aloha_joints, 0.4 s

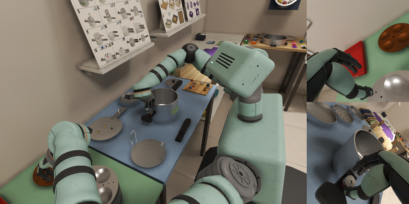R joints 127 41 -106 93 -123 123 -72, 528 -124 127, 0 0 -100, 15 -99 0, 37, tips 13 15 105, 20 64 105, 5 64 105. L joints 133 98 -110 110 -126 84 -139, 539 388 216, 0 0 -100, -91 -42 0, 44, tips 12 -11 105, 17 -67 105, 3 -68 105. Torso joints 165. Base. Camera 115 512 685, 43 -71 -56, -87 -49 -5
[2.329, 1.705, -1.920, 1.928, -2.193, 1.466, -2.420, 0.55, 0.012, -0.011, 0.105, 0.017, -0.067, 0.105, 0.003, -0.068, 0.105, 2.214, 0.707, -1.857, 1.632, -2.146, 2.153, -1.252, 0.46, 0.013, 0.015, 0.105, 0.020, 0.064, 0.105, 0.005, 0.064, 0.105, 0.165, 0.000, 0.000, 0.000]

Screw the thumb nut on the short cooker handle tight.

[2.325, 1.703, -1.921, 1.927, -2.193, 1.462, -2.417, 0.54, 0.012, -0.011, 0.105, 0.017, -0.067, 0.105, 0.003, -0.068, 0.105, 2.182, 0.940, -1.818, 1.998, -2.350, 1.699, -1.583, 0.46, 0.013, 0.015, 0.105, 0.020, 0.064, 0.105, 0.005, 0.064, 0.105, 0.165, 0.000, 0.000, 0.000]
